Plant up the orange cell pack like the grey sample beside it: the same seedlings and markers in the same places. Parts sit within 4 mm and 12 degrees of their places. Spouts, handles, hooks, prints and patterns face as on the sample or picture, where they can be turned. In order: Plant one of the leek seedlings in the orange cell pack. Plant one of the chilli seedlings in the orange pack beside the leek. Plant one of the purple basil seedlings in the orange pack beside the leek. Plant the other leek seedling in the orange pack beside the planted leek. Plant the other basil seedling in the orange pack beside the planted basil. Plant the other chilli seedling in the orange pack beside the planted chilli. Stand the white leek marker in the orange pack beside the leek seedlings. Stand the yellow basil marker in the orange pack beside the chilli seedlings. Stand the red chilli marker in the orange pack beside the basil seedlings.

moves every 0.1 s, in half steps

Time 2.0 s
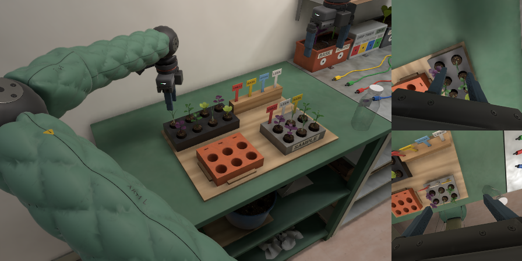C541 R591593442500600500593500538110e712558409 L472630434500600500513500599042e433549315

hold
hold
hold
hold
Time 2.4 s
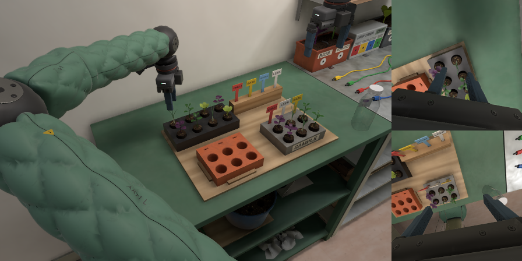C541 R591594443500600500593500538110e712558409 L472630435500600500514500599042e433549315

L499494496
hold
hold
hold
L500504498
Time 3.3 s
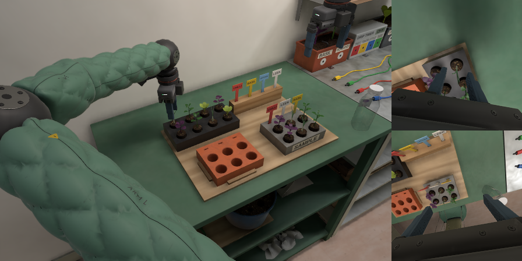C541 R591593443500600500593500538110e712558409 L472642434500600499514501599042e432554318

L501560496
L501534496
L500512498
L500504498
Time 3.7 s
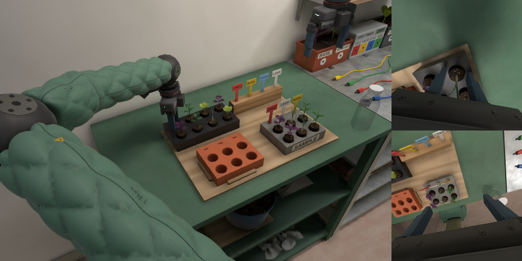C541 R591593443500600500593500538110e712558409 L472652434501600499514501599042e431558320

hold
hold
L498498498500500500486
hold
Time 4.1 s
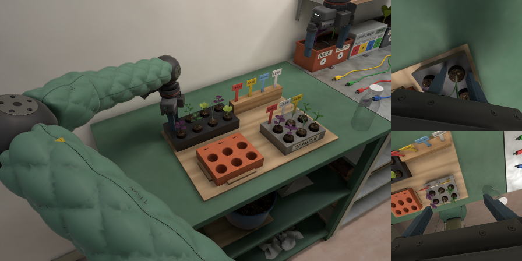C541 R591594443500600500593500538110e712558409 L472652434501600499514501599032e431558320

hold
L501496496502500500497
L501492496
L500468498
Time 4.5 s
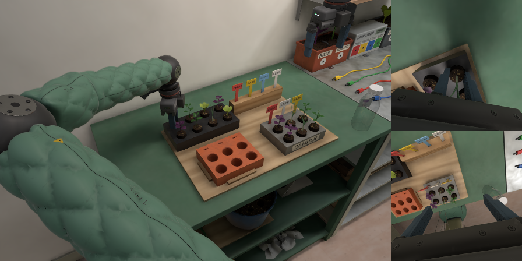C541 R591593443500600500593500538110e712558409 L472652434500600500514500599029e431558319

L500440498e511484506
L501412496e514472502
L508400489e513468496
L529408471
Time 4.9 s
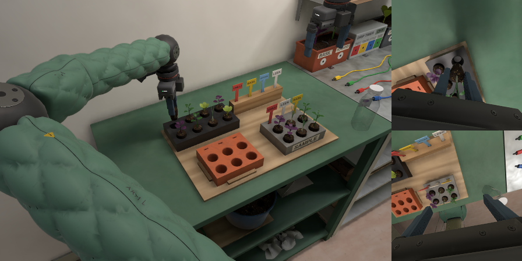C541 R591593443500600500593500538110e712558409 L473634433500600500514500599029e432551316

L552428448
L566456434e503474482
L573478427e504478487
L580494423498500500500e504484490
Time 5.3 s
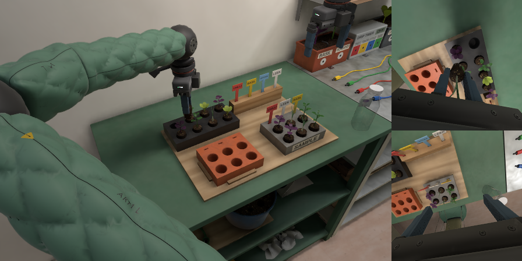C541 R591593442500600500593500538110e712558409 L488626419500600500514500599029e432544308

L580504423e503490494
L580508423e505490497
L580512423e504492501
L578514424e507492505
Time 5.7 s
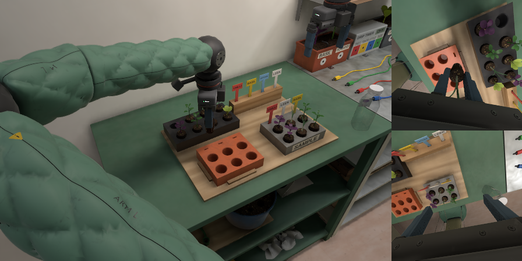C541 R591593443500600500593500538110e712558410 L505628403500600500514500599029e432540305

L578516424e508492510
L571516431e510494512
L561516441e511496516
L544516457
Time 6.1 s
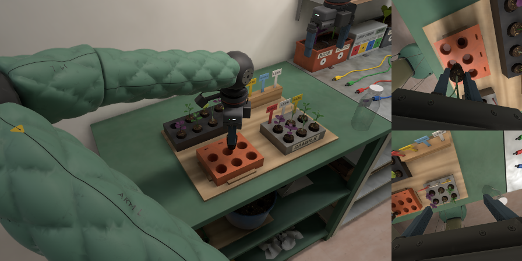C541 R592594443500600500593500538110e712558410 L520632390500600500514500599029e434536305

L527514472
L511508486
L501500494
hold
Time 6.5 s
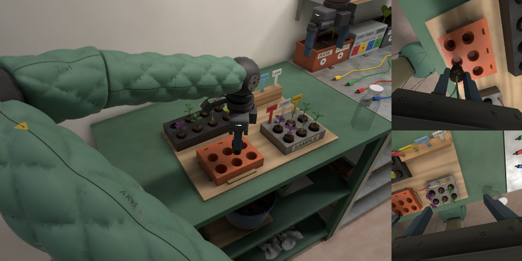C541 R591594443500600500593500538110e712558410 L522634388500600500514500599029e435536306

hold
L500528498
L500558498
L500570498e502530537
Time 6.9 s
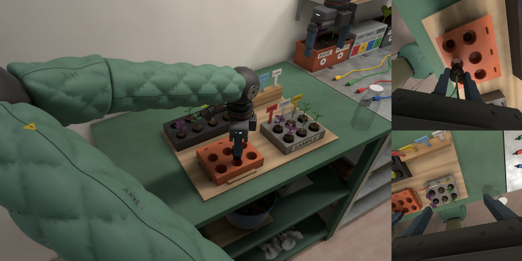C541 R592593443500600500593500538110e712558410 L522642388500600499514501599029e435539308

L498566498502500500500
L501548496
L501532496
L500512498
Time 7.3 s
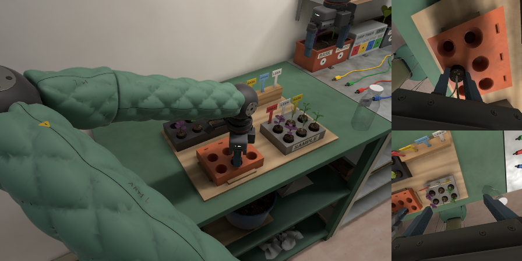C541 R591593443500600500593500538110e712558410 L522652388500600500514500599029e435543313

L498504498500500500513
hold
hold
hold
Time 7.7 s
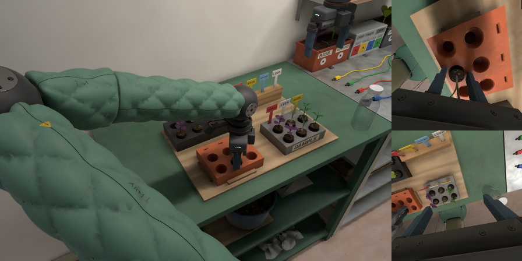C541 R592593443500600500593500538110e712558410 L522652388500600500514500599042e435544313

L498494498
L501470496
L501442496500502500500e502482488
L501416496500504500500e504472478
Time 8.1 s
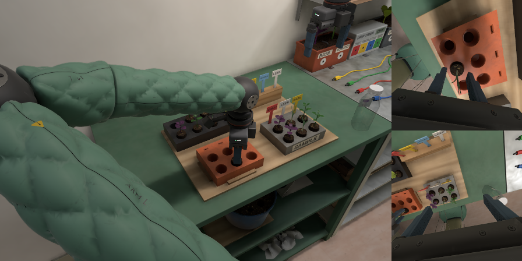C541 R591593443500600500593500538110e712558410 L522644388500600500515500599042e435541311

L496404499500504500500e502472474
L487406514500504500500e502480478
L474416532500506500500e500490488
L456446555500506500500e499506506
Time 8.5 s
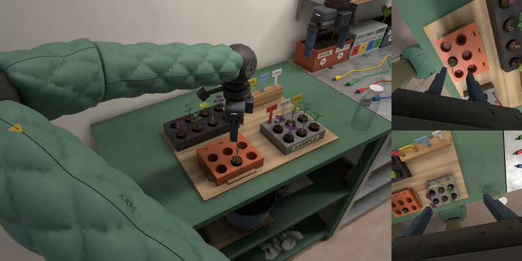C541 R592593442500600500593500538110e712559410 L519626392500600500518500598042e435535304

L443476573500506500500e500518522
L437496581500504500500e500528535
L437502581500504500500e501530539
L437506581502504500500e505532543
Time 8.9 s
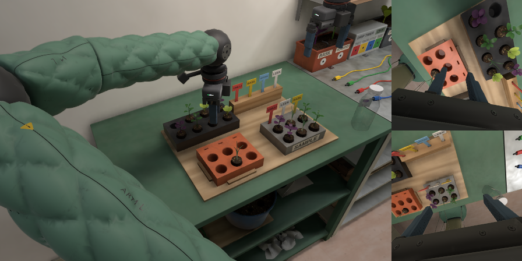C541 R591594443500600500593500538110e712558410 L505625410501600499522500598042e435539308

L438510579502506502500e508532546
L443514571502506502500e508532546
L453514561502504500500e509530542
L466516543502504500500
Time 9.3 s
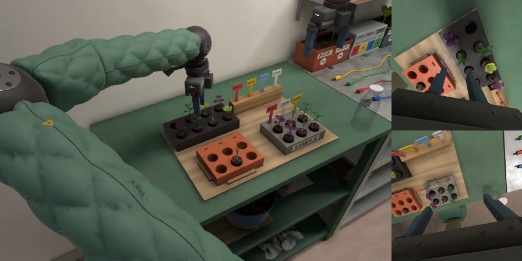C541 R591594443500600500593500538110e712558410 L494628425500600500525500597042e436544315

L477514527
L490508508
hold
hold
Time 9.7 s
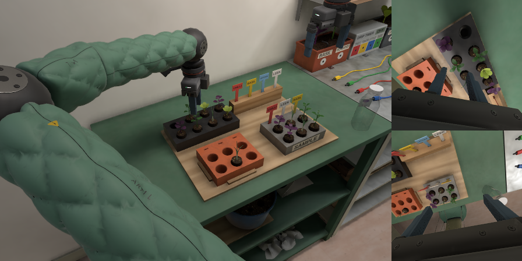C541 R591593443500600500593500538110e712558409 L492630427500600500526500597042e436546317

L498496498
L498502498
L500532498
L500564498498502500500e501534531
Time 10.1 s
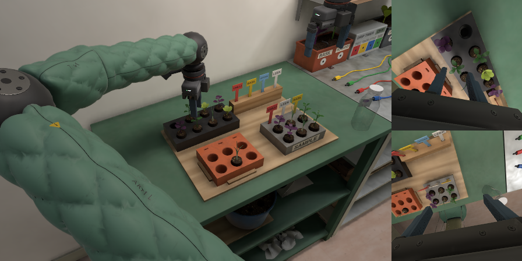C541 R592593443500600500593500538110e712558409 L493635427500600500526500596042e435547318

L498582498e500540533
L498580498e499542530
L501556496e500534524
L501530496e503524521
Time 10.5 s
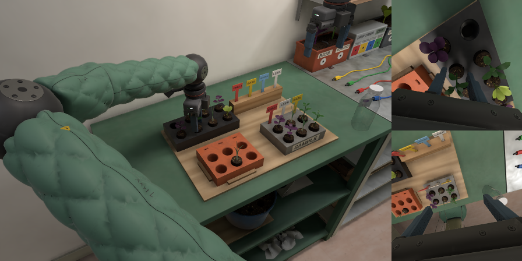C541 R591594443500600500593500538110e712558409 L492650428500600499527501596042e435554322

L500512498e503518517
L500506498e504514515
hold
hold
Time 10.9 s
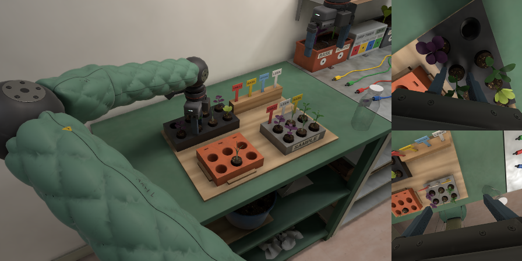C541 R592593443500600500593500538110e712558409 L493652428500600500527500596042e435554322

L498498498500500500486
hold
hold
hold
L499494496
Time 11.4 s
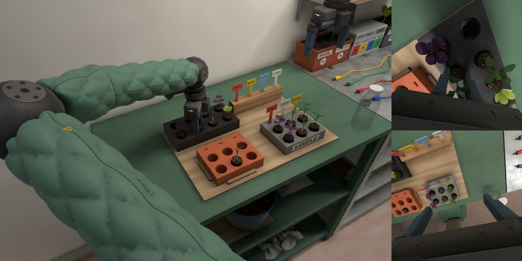C541 R592593443500600500593500538110e712558409 L492652428500600499527501596030e435554322

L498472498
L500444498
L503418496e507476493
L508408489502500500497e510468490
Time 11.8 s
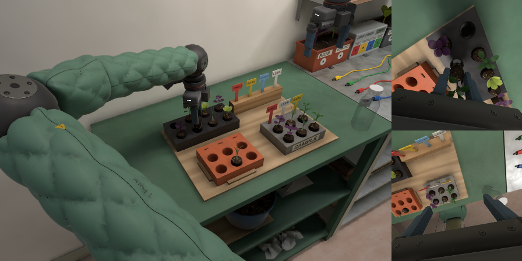C541 R591594443500600500593500538110e712558409 L493639427500600500527500596031e435551320

L531420471e510468490
L555450451e511476496
L571474441e510480500
L576488436e511484504
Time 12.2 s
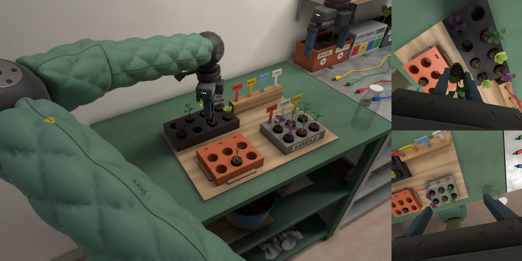C541 R592593443500600500593500538110e712558409 L505630417500600501527500596030e436543315

L576494434e513486506
L577498432e515488509
L579500432e516488513
L578502434e519486518
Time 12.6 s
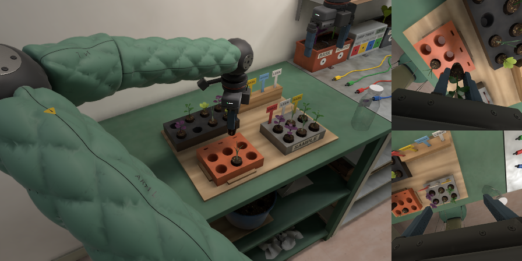C541 R592593443500600500593500538110e712558410 L522630404499600501527500596029e439538314

L569506441e519490520
L560508447e517494519
L541510462e513502518
L524510478e509506518
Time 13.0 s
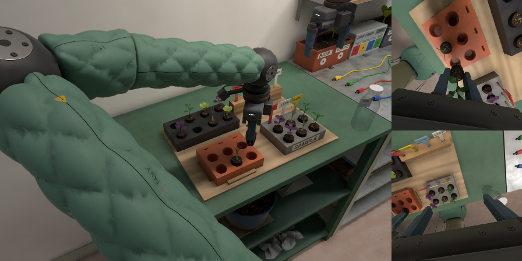C541 R592594443500600500593500538110e712558410 L533632394499600500527500596029e443534316

L510508488e504508515
hold
hold
hold
L501526496498498498500
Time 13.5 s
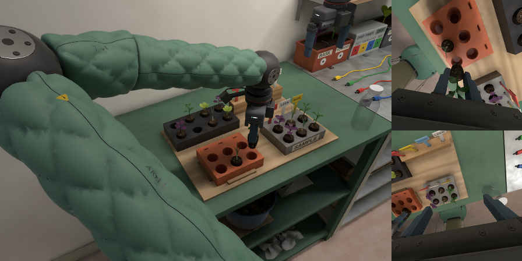C541 R591594443500600500593500538110e712558410 L534633394500600500527500596029e443534317

L501556496
L500572498
L500566498e506532536
L501550496
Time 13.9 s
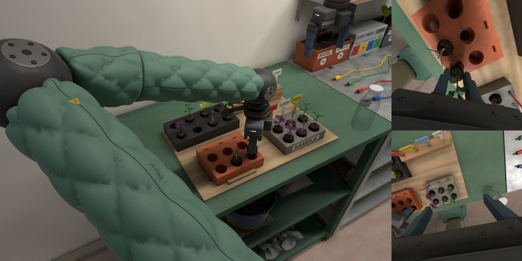C541 R591594443500600500593500538110e712558410 L534645394501600499526501597029e443540323

L501530496
L499514496
L498504498502500500513
L498500498
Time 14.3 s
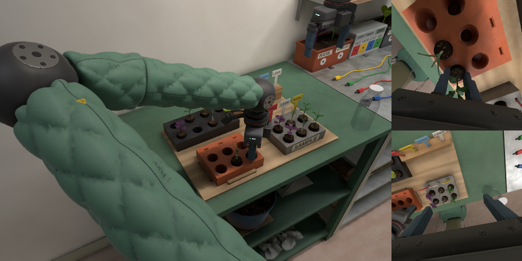C541 R592593443500600500593500538110e712558410 L534652394501600500526500597029e443542324

L498498498500500500500
hold
L500492498
L500470498500502500500
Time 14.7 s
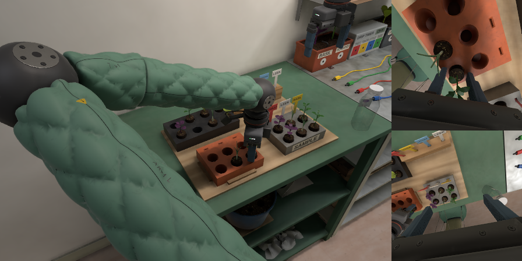C541 R592594443500600500593500538110e712558410 L534651394501600500526500597042e443542324

L498444498500504500500
L499416496500506500500e500474478
L498404502500508500500e502470476
L489414529500508500500e504484490
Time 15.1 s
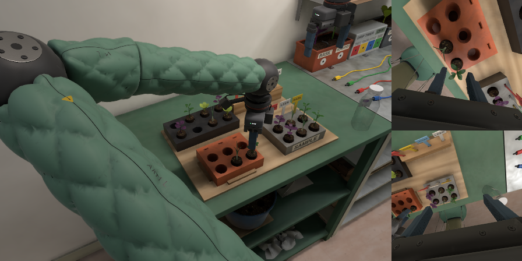C541 R591593442500600500593500538110e712558410 L534636394500600500530500595042e443536318

L478434559500508500500e506502511
L468462582500508500500e511516530
L465480595500508500500e515524543
L465494595500508500500e517530552
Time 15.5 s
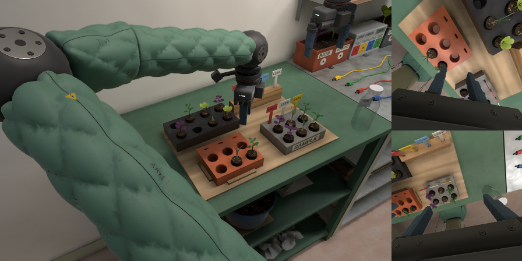C541 R592594443500600500593500538110e712558410 L529627410501600499536501593042e445537322

L465494597502508500500e519532554
L463498595502508500500e521536554
L466502594502508500500e527536557
L463504595502506500500e528540560
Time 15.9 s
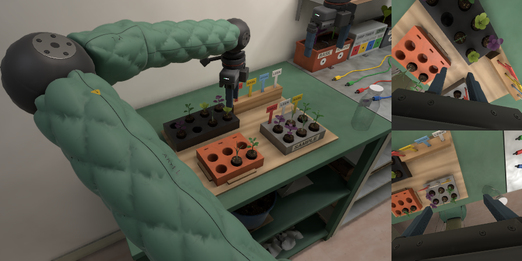C541 R592594443500600500593500538110e712558410 L521627431501600499541501591042e449542331

L466504594502508500500e530542562
L467508586502508500500e532542560
L474508571502508500500e531538554
L481508552502506500500
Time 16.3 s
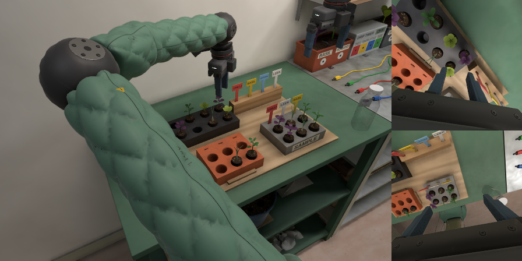C541 R591594443500600500593500538110e712558410 L514629450501600499546500589042e454548340

L488510532502504500500
L492506513
hold
hold
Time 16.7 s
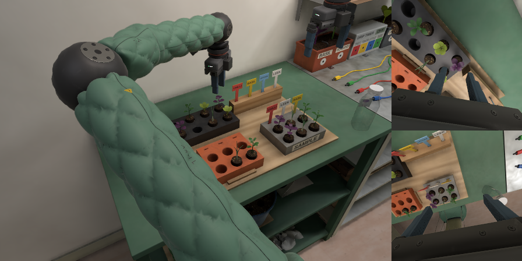C541 R591593443500600500593500538110e712558409 L513630455501600499548500588042e455551343

hold
L500532498502502502500
L502568498e507540530
L500588498e507548532
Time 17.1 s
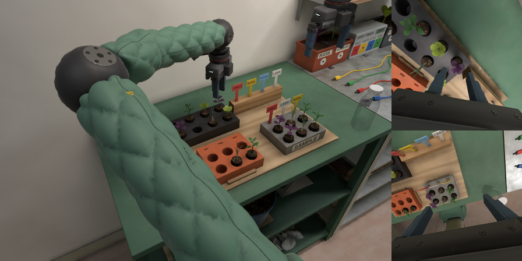C541 R592593443500600500593500538110e712558409 L513638455500600500549500587042e455554345

L498580498e505548529
L499558496e504542523
L499530496
L501514496
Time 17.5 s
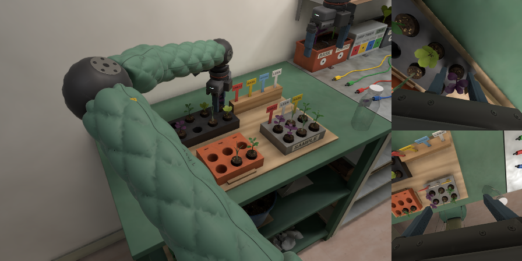C541 R591594443500600500593500538110e712558409 L513651455500600500549500587042e454559347

hold
L498500498
L498498498500500500488
L498498498
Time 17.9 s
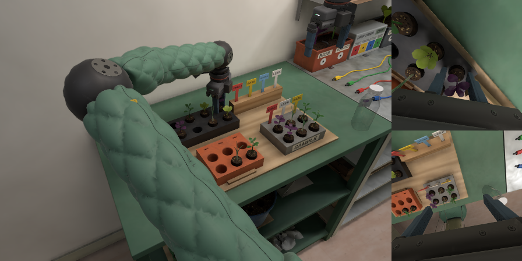C541 R592593443500600500593500538110e712558409 L513652455500600500549500587042e454560347

hold
hold
L498492498
L498468498
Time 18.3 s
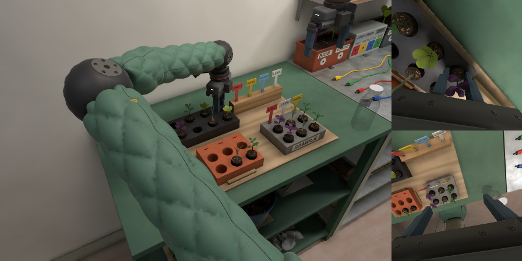C541 R592594443500600500593500538110e712558409 L513651455500600500549500587032e454560347

L499440496
L499412494e511472496
L500398488e512464492
L501392472e503460480
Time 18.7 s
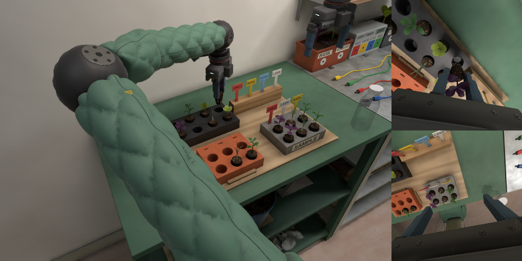C541 R592593443500600500593500538110e712558409 L513633453500600500549500587032e455552344

L498404451e489464470
L495428426e475470457
L493452410e464476447
L491478397e459486442
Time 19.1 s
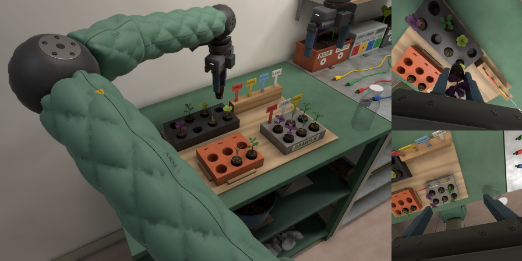C541 R591593442500600500593500538110e712558410 L512620437500600501549500587032e449543332

L492496391e457494442
L495510389e457502444
L496518392e457506446
L494524393e458510448
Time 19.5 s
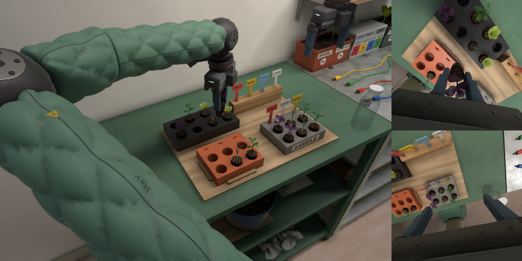C541 R592593443500600500593500538110e712558409 L512622415499600501549500587032e439540316

L492528391e461512447
L494528391e461516445
L496528394e462518447
L494528406e469518456
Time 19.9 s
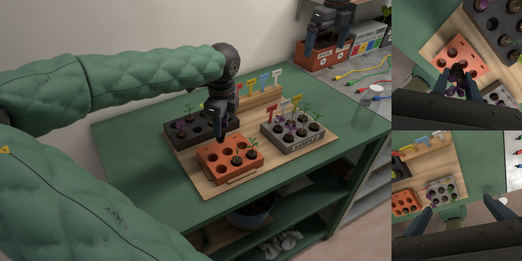C541 R591593442500600500593500538110e712558409 L510629393499600501549500587032e430542302

L494526418e474518463
L498524441
L498520463
L499510482
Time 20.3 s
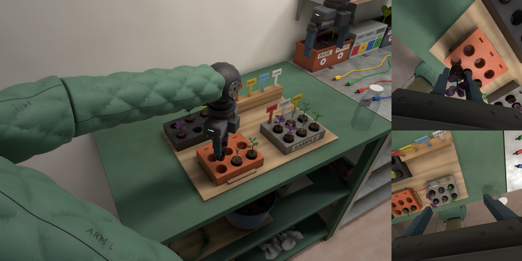C541 R591593443500600500593500538110e712558410 L510634382500600500549500587032e425545295

hold
hold
hold
hold
L502528498
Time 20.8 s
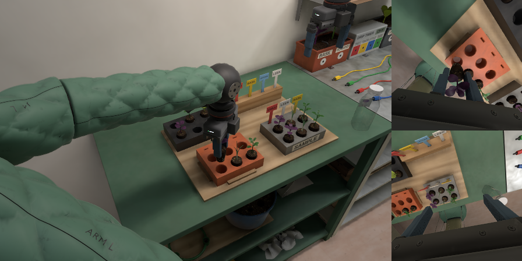C541 R591593443500600500593500538110e712558410 L510634382500600500549500587032e425545294

L504558499
L502570498e500530535
L500562498e501524531
L501548496e500522524
